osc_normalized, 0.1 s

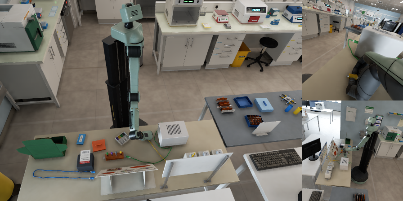R 390 -224 -4, -25 23 -94, 68 74 0, 4, tips 23 38 127, 25 69 130, 8 52 85, -13 48 76. Base. Camera 893 -1016 1571, -34 56 -75, 82 58 6

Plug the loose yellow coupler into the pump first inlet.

[0.002, -0.001, 0.036, 0.000, 0.000, 0.000, 1.00, 0.001, 0.032, -0.012, 0.000, -0.028, -0.013, 0.000, 0.000, 0.000, 0.000, 0.000, 0.000, 0.000, 0.000, 0.000]
